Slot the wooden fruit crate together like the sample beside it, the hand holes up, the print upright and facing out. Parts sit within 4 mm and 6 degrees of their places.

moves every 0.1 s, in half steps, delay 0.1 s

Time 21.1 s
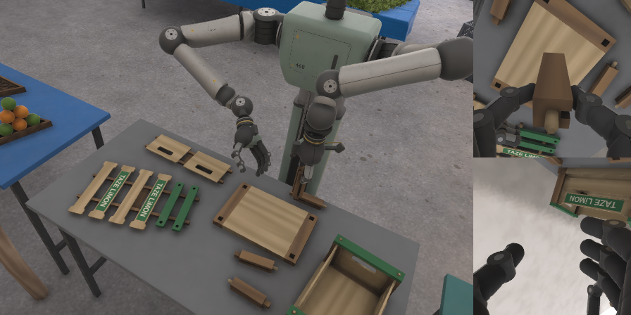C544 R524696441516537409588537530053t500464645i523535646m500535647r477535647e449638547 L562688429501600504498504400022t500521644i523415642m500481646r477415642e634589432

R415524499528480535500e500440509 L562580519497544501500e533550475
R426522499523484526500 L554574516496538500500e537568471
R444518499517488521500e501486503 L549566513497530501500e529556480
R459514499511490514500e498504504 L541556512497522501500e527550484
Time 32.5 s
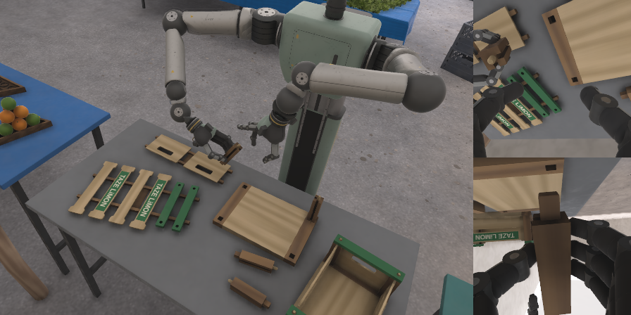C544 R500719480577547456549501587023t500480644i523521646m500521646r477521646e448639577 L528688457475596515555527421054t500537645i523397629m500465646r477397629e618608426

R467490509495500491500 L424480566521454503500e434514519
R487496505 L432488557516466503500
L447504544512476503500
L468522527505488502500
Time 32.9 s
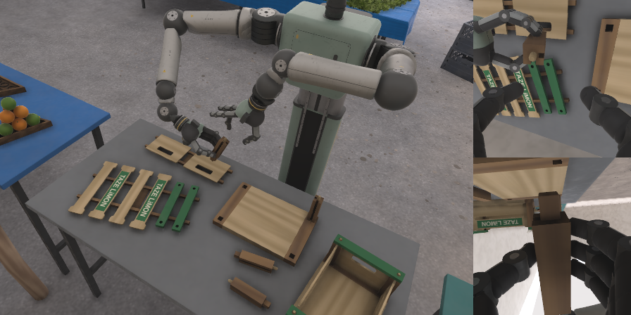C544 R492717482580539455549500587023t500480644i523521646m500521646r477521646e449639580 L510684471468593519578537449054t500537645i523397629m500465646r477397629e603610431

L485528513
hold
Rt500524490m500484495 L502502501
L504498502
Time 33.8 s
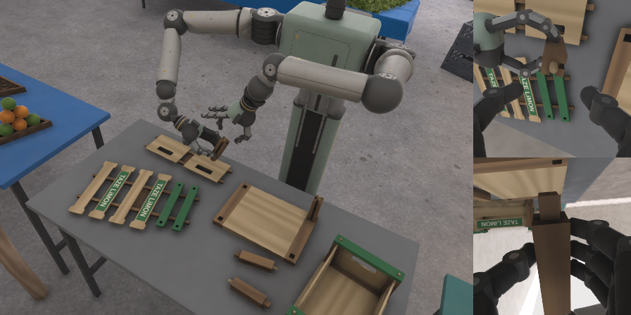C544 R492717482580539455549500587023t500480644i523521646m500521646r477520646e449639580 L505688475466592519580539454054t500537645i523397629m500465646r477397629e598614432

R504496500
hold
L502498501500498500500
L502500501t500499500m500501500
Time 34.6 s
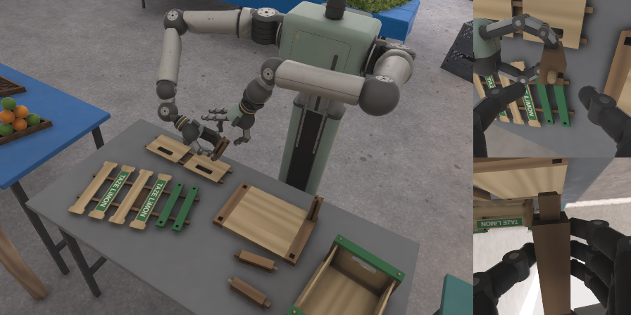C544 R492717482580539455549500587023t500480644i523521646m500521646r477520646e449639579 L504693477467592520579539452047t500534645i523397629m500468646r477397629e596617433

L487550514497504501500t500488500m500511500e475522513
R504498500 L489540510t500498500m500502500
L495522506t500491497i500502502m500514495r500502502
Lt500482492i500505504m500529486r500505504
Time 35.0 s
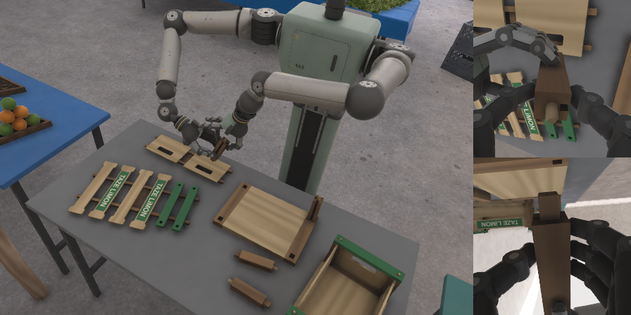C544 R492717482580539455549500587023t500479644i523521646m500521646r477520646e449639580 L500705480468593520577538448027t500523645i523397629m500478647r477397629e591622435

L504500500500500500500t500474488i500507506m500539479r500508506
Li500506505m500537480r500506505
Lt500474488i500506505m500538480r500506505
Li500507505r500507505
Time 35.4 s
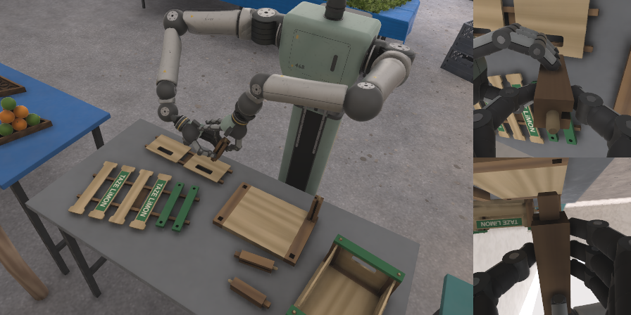C544 R493717482580539455549500587024t500479644i523521646m500521646r477520646e449639579 L500706481468592520577538448023t500521644i523403634m500481645r477404635e590623435

hold
L504498502
Li500504502r500505503
Li500504503r500505503
Rt500521492i500486495m500487495r500487495 Li500505503r500505503
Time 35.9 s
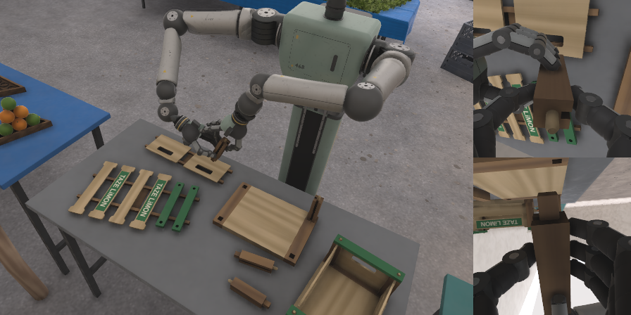C544 R493717482580539455549500587024t500479644i523521646m500521646r477520646e449639579 L500706481468592520577538448023t500521644i523410639m500481645r477411640e590623435

Rt500509497i500494498m500494498r500494498 L504496502
Rt500499500i500501500m500501500r500501500 L504492502i500500499r500503501
R501500503 L504492502i500501500
Ri500501500 Li500502501r500502501
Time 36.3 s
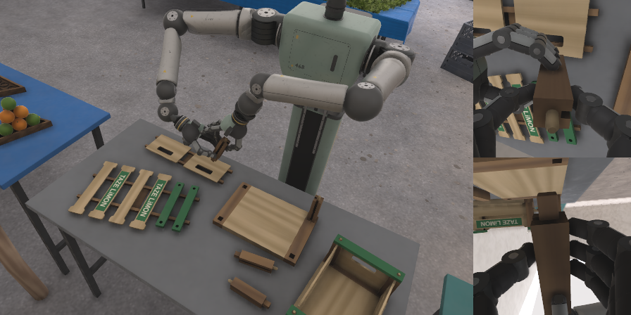C544 R493717482580539455549500587026t500478644i523522646m500522646r477522646e449639579 L500706481468593520577538448023t500521644i523416643m500481645r477417643e590623435

R504498502t500500499i500501500m500501500r500501500 Li500505502r500503501
R504492502t500498500i500502500m500502500r500502500
R502492501t500494500i500505500m500506500r500506500 Lt500478491i500504502m500532484r500503501
Rt500489500i500509500m500509500r500509500 Lt500484494i500505502m500524490r500505502
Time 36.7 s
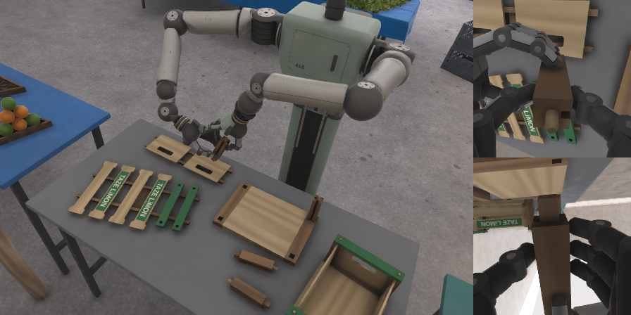C544 R492717482580539455549500587029t500476644i523523646m500523647r477523647e449639580 L500705481468593520577538448023t500521644i523420644m500481645r477421644e590623435

Rt500488500i500510500m500510500r500510500 Lt500489497m500517494r500504502
Li500502501r500502501
Ri500504500 Lr500499500
R502496501 L504498500
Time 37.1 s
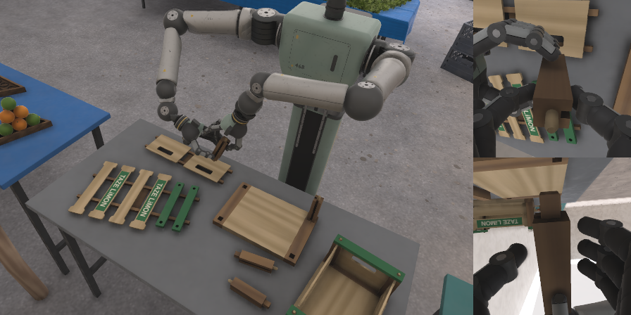C544 R492717482580539455549500587050t500466644i523533647m500533647r477533647e449639580 L500705481468593520577538448024t500522644i523424646m500480646r477425646e590623435

R483490512 L524510491497498492500t500488496i500499499
R461480524 L551526479490496482500
R452458513505500509500 L569534474484496473500
R458432492511500518500 L577534471480494467500
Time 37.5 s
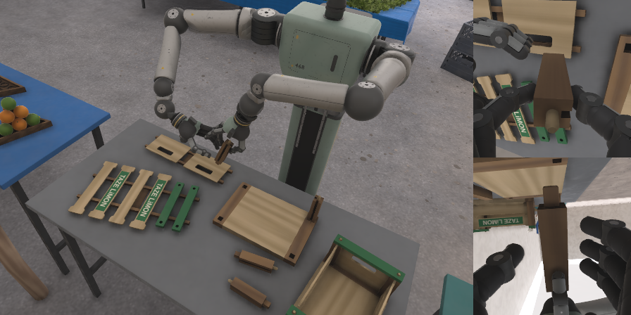C544 R488715485580539455550500587053t500464644i523534647m500534647r477534646e449638582 L505708478474595517580531448024t500522644i523423645m500480646r477423646e591622435

R480420467514498526500 L571532473482494468500t500485495m500521492r500499499
R502414448516498527500 L565542477483496470500t500483493i500507504m500526488e470486524
R509432447517500525500 L542536484488498479500t500481493i500504502m500528487e468474527
R510444454512500521500 L526530490492498488500i500503502e478486519
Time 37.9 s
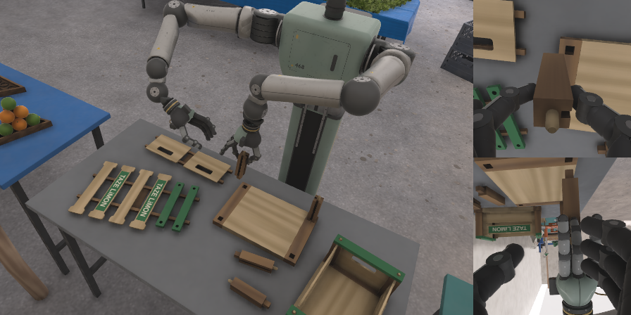C544 R482700479571557459549500587053t500464644i523534647m500534647r477535647e449631581 L520716472494600504586507449024t500522644i523419643m500480646r477423645e587620438

R509456465509500515500e496468456 L512520497e489498510
R508464473507500510500 L506506501i500503502e494506504
R507476484504498506500 L504498502e497504501
hold
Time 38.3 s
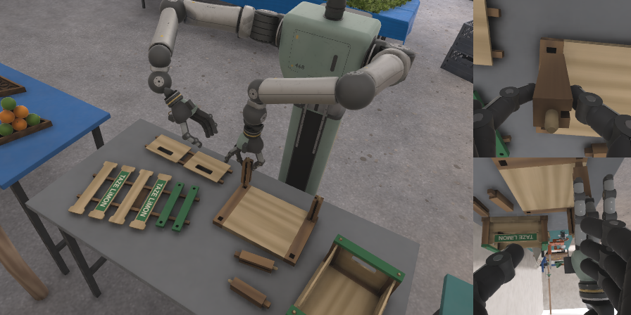C544 R483691471564568464550500587053t500464644i523534647m500534647r477535647e448624573 L523720470500600500587500450023t500521644i523422645m500480646r477422645e585618440

hold
hold
R502498501
hold
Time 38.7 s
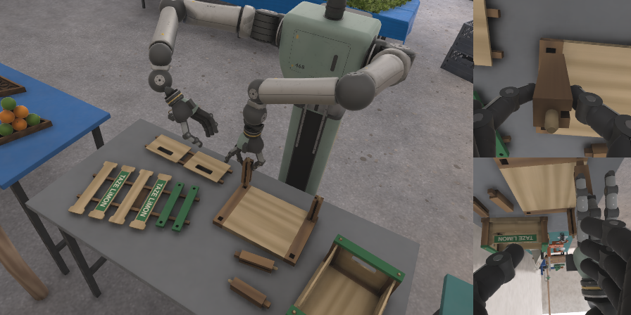C544 R483690470564569465549499587053t500464644i523534647m500534647r477535647e448623572 L523720470500600500587500450023t500521644i523422645m500480646r477422645e585618440

L504500502
L503504503500502500500
L502508505499504502500
L502508505499504502500
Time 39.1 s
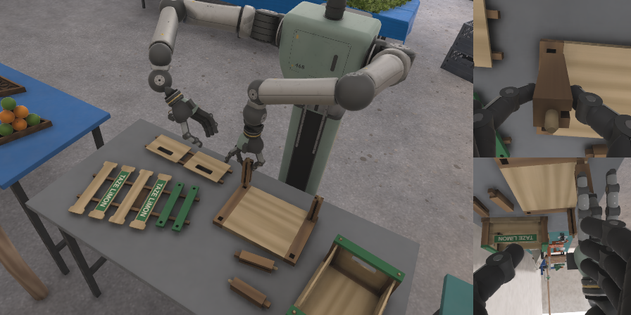C544 R483690470564569465549499587053t500464644i523534647m500534647r477535647e448623572 L524721471500600500586500449023t500521644i523422645m500480646r477422645e585618440

L504506506
L504506506500504500500
L503508503
L504508502
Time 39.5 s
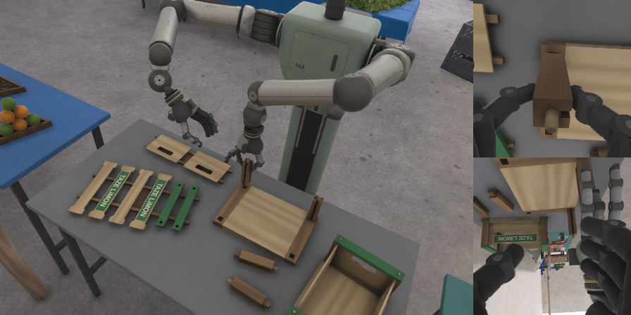C544 R483690470564569465549499587053t500464644i523534647m500534647r477535647e448623572 L523723472499600500584501447023t500521644i523422645m500480646r477422645e584620440

L504510502
L502510501
L503508499
L503508499
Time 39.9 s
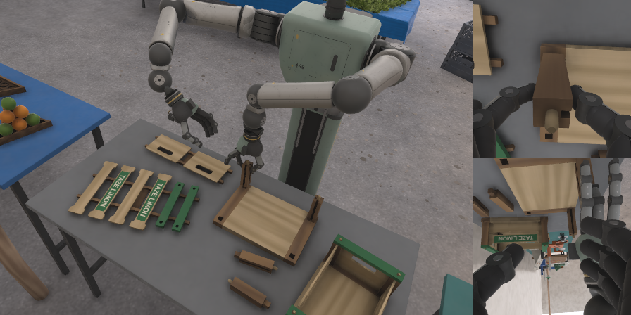C544 R483690470564569465549499587053t500464644i523534647m500534647r477535647e448623572 L523726472499600500584501446023t500521644i523422645m500480646r477422645e584621440

L504510502
L504510502
L504510502
L503510499
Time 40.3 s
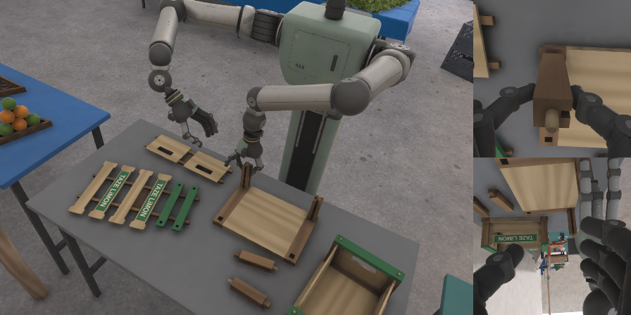C544 R483690470564569465549499587053t500464644i523534647m500534647r477535647e448623572 L523728472499600500584501446023t500521644i523422645m500480646r477422645e583623440

L503510499
L502508501
L504508502499500502500
Lt500480492m500532485
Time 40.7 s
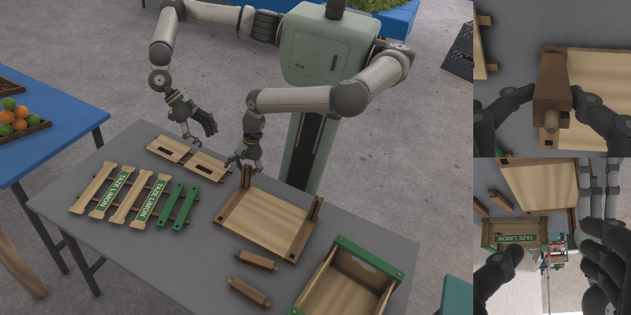C544 R483690470564569465549500587053t500464644i523534647m500534647r477535647e448623572 L523730472499600500584501447023t500521644i523422645m500480646r477422645e583624440

L504498500t500477489m500536481
hold
Lm500535481
Lt500477490
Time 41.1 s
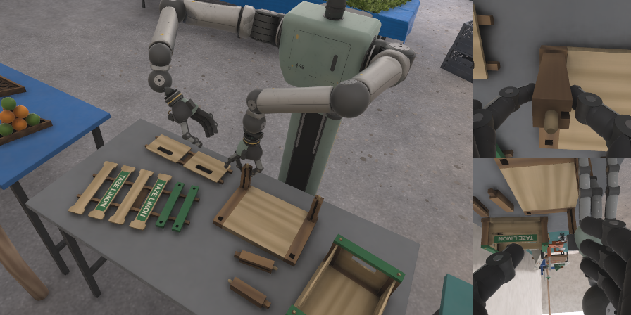C544 R483690470564569465549499587053t500464644i523534647m500534647r477535647e448623572 L523730472498600500584501446022t500521644i523422645m500480646r477422645e583624440

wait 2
Lt500486495m500523491
Lt500498499m500504499
Lt500501500m500500501
Lm500500499
Lt500501500m500500499
hold
Lt500504500m500497500
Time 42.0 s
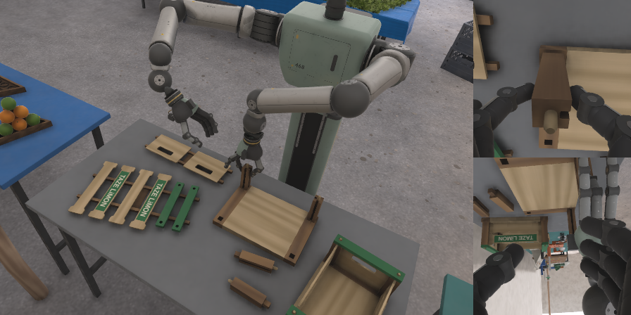C544 R483690470564569465549500587053t500464644i523534647m500534647r477535647e448623572 L523730472498600500584501446028t500523644i523422645m500478646r477422645e583624440

Lt500509500i500489494m500492500r500489494
Lt500513501i500484491m500488501r500483491
Li500484490r500485491
Li500486490r500487491
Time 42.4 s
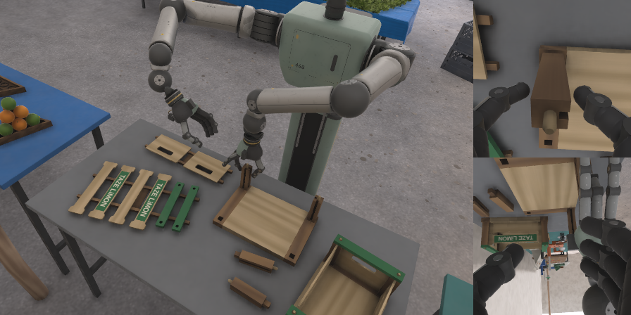C544 R483690470564569465549499587053t500464644i523534647m500534647r477535647e448623572 L523730472499600500584501446045t500532645i523411639m500469646r477409639e583624440

Lt500503500i500490492r500491493
Li500493495r500493494
Li500496497
L504492502r500498498
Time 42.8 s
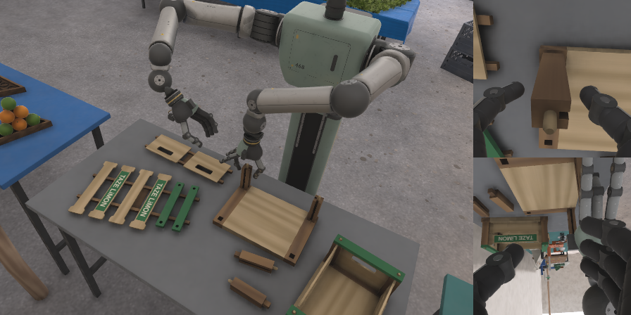C544 R483690470564569465549499587053t500464644i523534647m500534647r477535647e448623572 L523730472499600500584501446053t500536645i523398630m500466647r477399631e583624440

L504476502
L502458501
L502442501
L504436502
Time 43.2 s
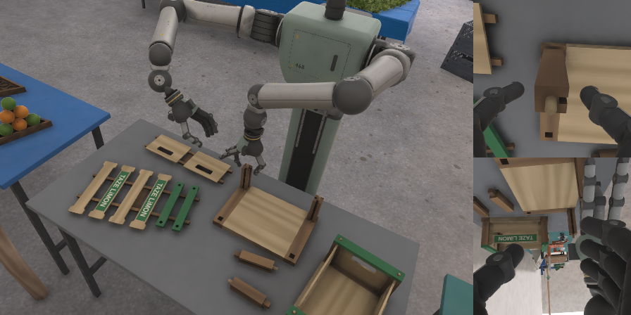C544 R483690470564569465549499587053t500464644i523534647m500534647r477535647e448623572 L523724472498600500585501447053t500537645i523397629m500465647r477398629e584622440

L504436502
L504448502
L502472501
hold
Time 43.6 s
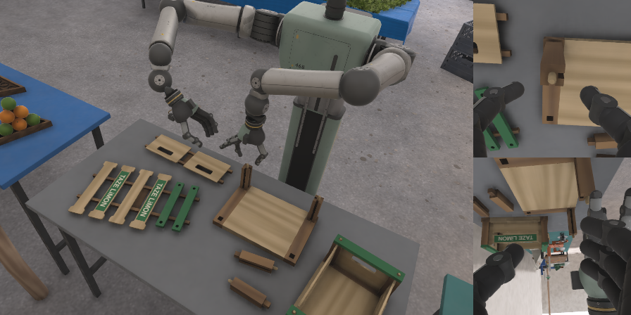C544 R483690470564569465549500587053t500464644i523534647m500534647r477535647e448623572 L524713472498600500584501446053t500537645i523397629m500465647r477398629e586614439

hold
hold
B501501500
B507504500
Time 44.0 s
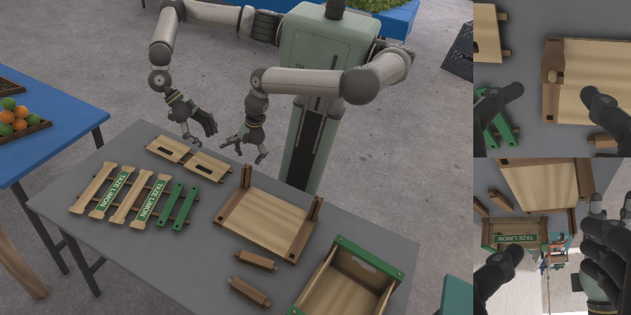C544 R483690470564569465549499587053t500464644i523534647m500534647r477535647e448623572 L523712472499600500584501447053t500537645i523397629m500465647r477398629e586614440

B517509500
B527514500
B536519501
B543523501
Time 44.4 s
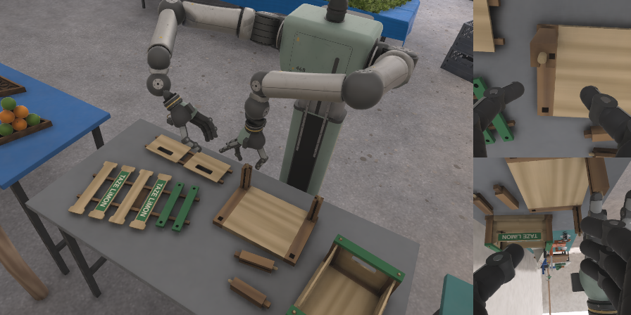C544 R483689464564568464549500587053t500464644i523534647m500534647r477535647e448623564 L523711465499600499584501446053t500537645i523397629m500465647r477398629e586614432

B547526501
B549527501
B550527501
B548526501
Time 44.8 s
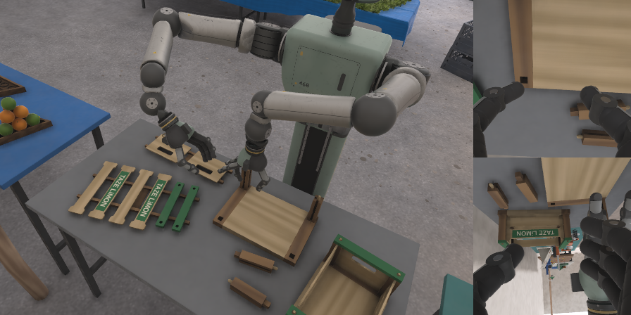C544 R483690436564569465549499587053t500464644i523534647m500534647r477535647e448623540 L523712438499600500585501447053t500537645i523397629m500465647r477398629e587614409

B546525501
B541522500
B533518500
B524513501
